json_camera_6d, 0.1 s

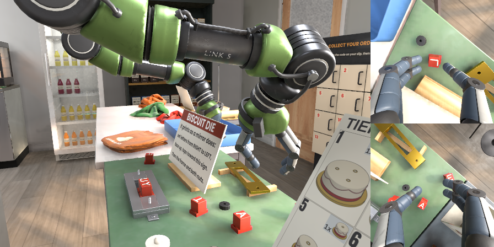R 173 81 563, 26 82 51, 88 2 -48, 41, tips 0 -30 145, 12 29 147, -12 29 147. L 80 68 939, 3 92 39, 74 25 -63, 42, tips 0 30 145, 12 -29 147, -12 -29 147. Base. Camera 328, -2 -98 -21
{"right": {"position": [0.173, 0.081, 0.563], "rotation": [0.399, -0.573, 0.716, 0.879, 0.018, -0.476], "gripper": 0.041, "thumb": [0.000, -0.030, 0.145], "index": [0.012, 0.029, 0.147], "middle": [-0.012, 0.029, 0.147]}, "left": {"position": [0.080, 0.068, 0.939], "rotation": [0.672, -0.307, 0.674, 0.741, 0.247, -0.625], "gripper": 0.042, "thumb": [0.000, 0.030, 0.145], "index": [0.012, -0.029, 0.147], "middle": [-0.012, -0.029, 0.147]}, "base": [0.000, 0.000, 0.000]}

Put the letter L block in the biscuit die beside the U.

{"right": {"position": [0.173, 0.083, 0.564], "rotation": [0.573, -0.578, 0.581, 0.744, 0.070, -0.664], "gripper": 0.041, "thumb": [0.000, -0.030, 0.145], "index": [0.012, 0.029, 0.147], "middle": [-0.012, 0.029, 0.147]}, "left": {"position": [0.079, 0.071, 0.940], "rotation": [0.669, -0.308, 0.676, 0.743, 0.245, -0.623], "gripper": 0.042, "thumb": [0.000, 0.030, 0.145], "index": [0.012, -0.029, 0.147], "middle": [-0.012, -0.029, 0.147]}, "base": [0.000, 0.000, 0.000]}
